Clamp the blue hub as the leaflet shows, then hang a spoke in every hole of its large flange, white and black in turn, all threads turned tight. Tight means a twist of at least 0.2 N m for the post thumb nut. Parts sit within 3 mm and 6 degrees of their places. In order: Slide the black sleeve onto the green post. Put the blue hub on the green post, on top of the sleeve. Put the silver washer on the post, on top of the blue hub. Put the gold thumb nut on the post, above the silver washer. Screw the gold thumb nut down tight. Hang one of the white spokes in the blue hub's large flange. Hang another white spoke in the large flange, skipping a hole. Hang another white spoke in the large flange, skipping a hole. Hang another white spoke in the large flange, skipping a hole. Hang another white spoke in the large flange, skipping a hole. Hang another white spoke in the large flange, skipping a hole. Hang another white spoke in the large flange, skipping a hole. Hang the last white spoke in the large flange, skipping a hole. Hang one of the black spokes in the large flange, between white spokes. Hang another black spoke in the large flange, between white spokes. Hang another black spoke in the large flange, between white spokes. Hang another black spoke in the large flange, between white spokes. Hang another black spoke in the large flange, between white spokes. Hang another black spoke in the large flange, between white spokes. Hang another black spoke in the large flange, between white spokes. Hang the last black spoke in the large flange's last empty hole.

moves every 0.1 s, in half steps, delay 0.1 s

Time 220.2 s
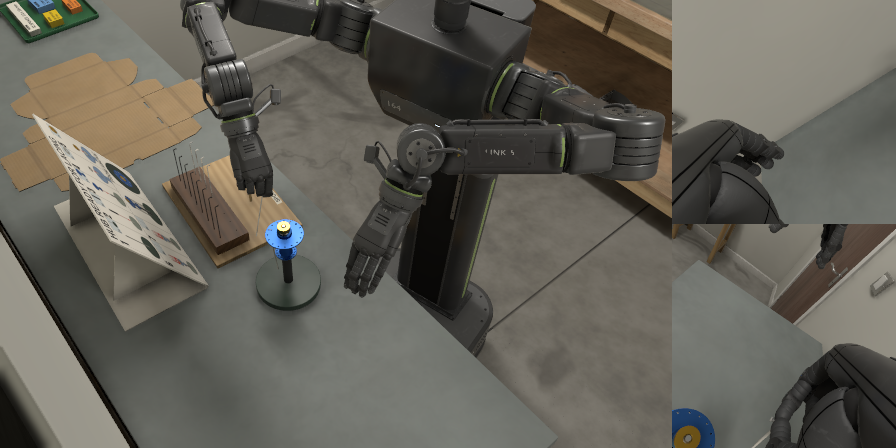C549 R464712448500600500538500407000t515533590i516543592m506538553r491536547l482535543e434668541 L509703401500600500560500580080t513510603i518411604m503410605r489410602l476412586e600657422

hold
hold
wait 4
R508504506
R518508509
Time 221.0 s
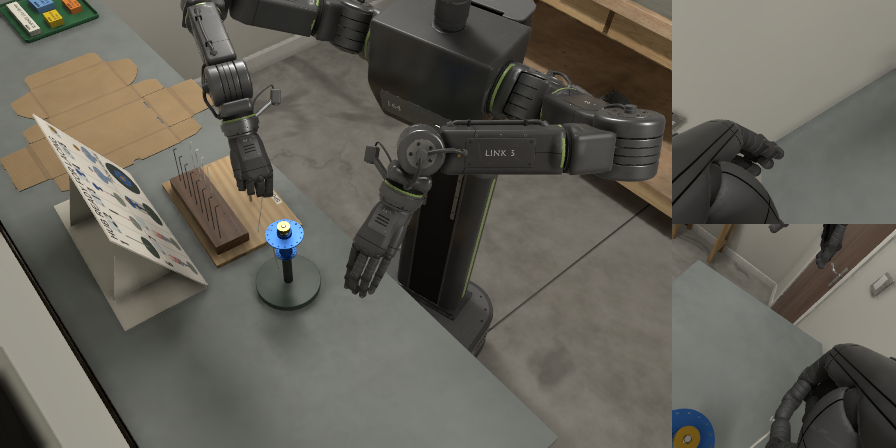C549 R464713448500600500538500407000t515533590i516543592m506538554r491536548l482535544e434668541 L509703401500600500560500580080t513510603i518411604m503410605r489410602l476412586e600657422

R526512509
R530512509
R524514507
R516514507
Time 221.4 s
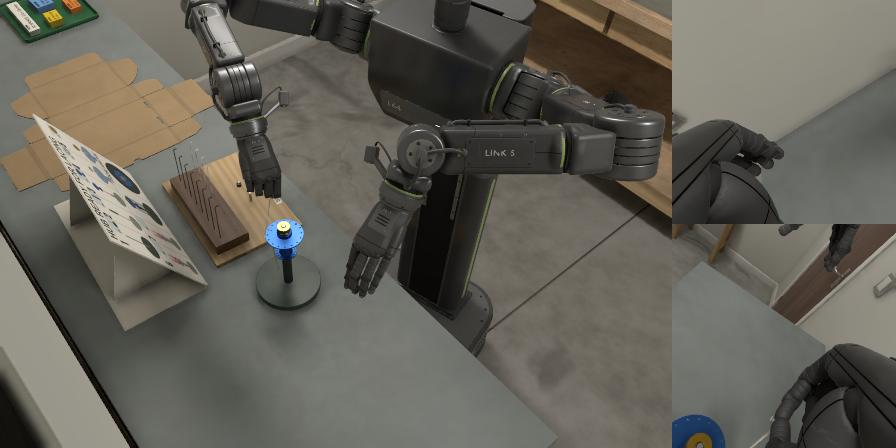C549 R468715450500600500538500407000t515533590i516543592m506538554r491536548l482535544e434668541 L509703401500600500560500580080t513510603i518411604m503410605r489410602l476412586e600657422

R508514504
R502512502
R496510500
R494506500
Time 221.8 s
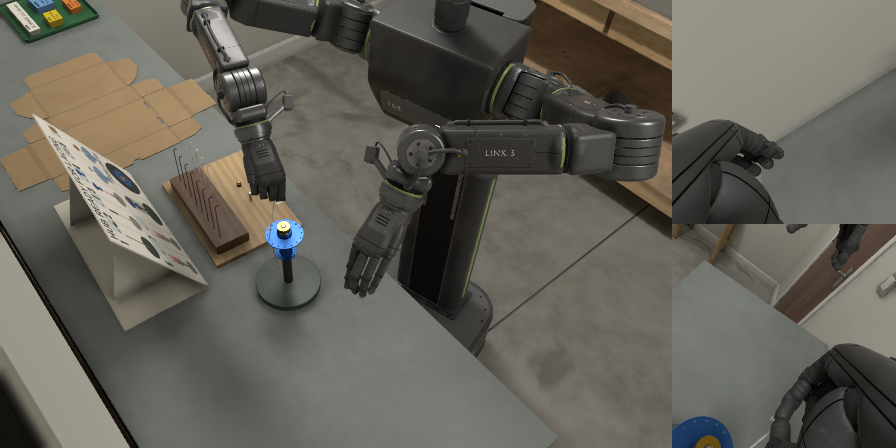C549 R469717450500600500538500407000t515533590i516543592m506538554r491536548l482535544e434669541 L509703401500600500560500580080t513510603i518411604m503410605r489410602l476412586e600657422

R490504500
R488502500
R490500500
hold
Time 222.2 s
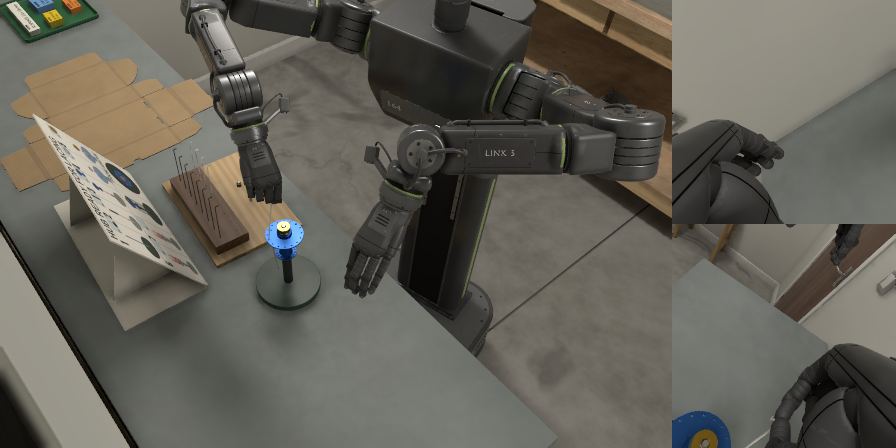C549 R467718449500600500538500407000t515533590i516543592m506538554r491536548l482535544e434669541 L509703401500600500560500580080t513510603i518411604m503410605r489410602l476412586e600657422

hold
hold
R498522502504500502500t500505498i501495497m500500501r500499501l501499501
R494548500508500504500t501509495i502491494e501508480
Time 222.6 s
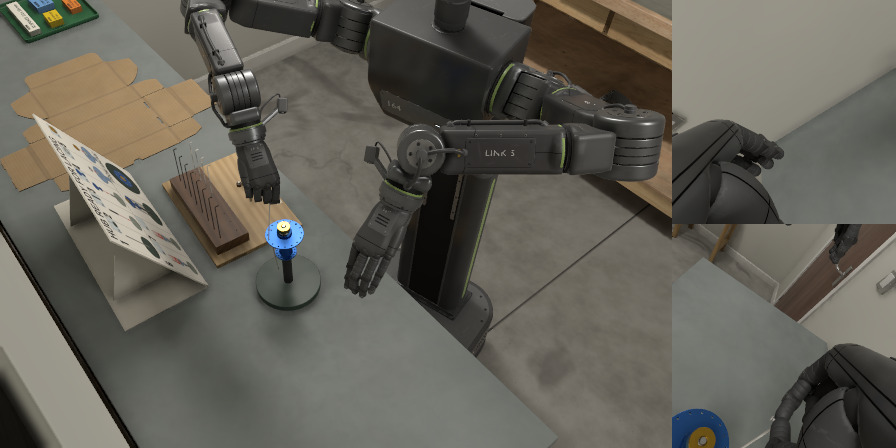C549 R466719449500600501538501407000t515533590i516543592m506538554r492536548l482535544e434670541 L509703401500600500560500580080t513510603i518411604m503410605r489410602l476412586e600657422

R490580498516500507500t501511494i502489492r500500499l501500500e501514468
R488598496520500509500m500500499l500501499e504518454
R490608498518500509500t502513493i503488491e504526452
R494604500514500506500t502515491i503486489l500500499e501530460
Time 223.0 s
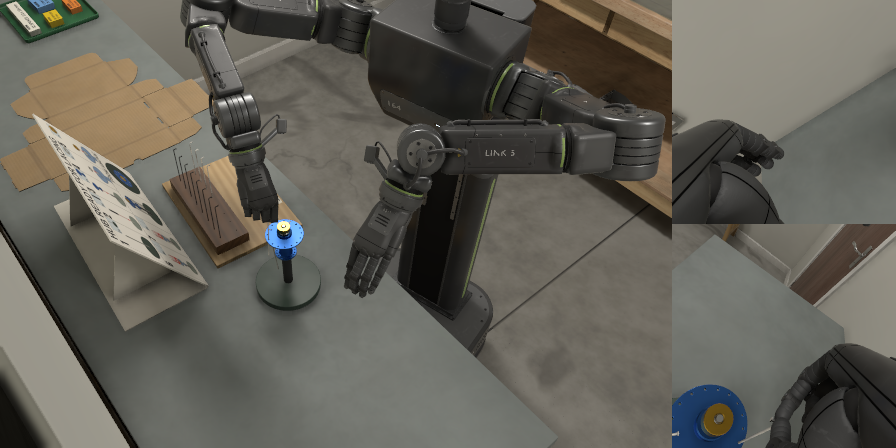C549 R464734449496599511538512408000t514533591i516543592m506538554r492536548l482535544e434673535 L509703401500600500560500580080t513510603i518411604m503410605r489410602l476412586e600657422

R498584502t503517489i504484487m500500499l500500499
R500560504t502514491i503486490
Rt501505497i501495497
Rt500499500i500501500m500500501l500500501
